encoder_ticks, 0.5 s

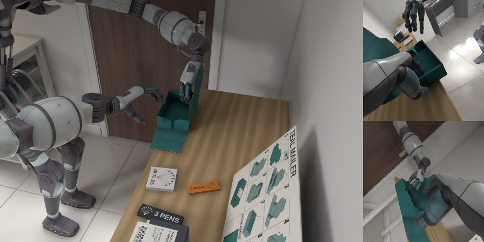R joints 80 56 -96 125 150 22 -103, 582 -10 909, 52 39 -76, 32 74 59, 81, tips 22 7 153, 30 108 154, 6 109 154. L joints 76 52 -69 90 -77 64 113, 675 231 838, 1 0 -100, 3 100 0, 30, tips 21 -32 153, 30 -83 155, 6 -83 154. Torso joints 496. Base. Camera 938 -921 1593, -19 77 -60, 97 25 2
2955,2688,960,3473,3756,2301,878,81,22,7,153,30,108,154,6,109,154,2911,2644,1263,3071,1174,2775,3336,30,21,-32,153,30,-83,155,6,-83,154,496,0,0,2048

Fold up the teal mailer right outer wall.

2762,2732,1191,3411,3532,2067,1093,81,22,7,153,30,107,154,6,109,154,2932,2656,1255,3092,1183,2783,3355,32,21,-31,153,30,-85,155,6,-85,154,497,0,0,2048
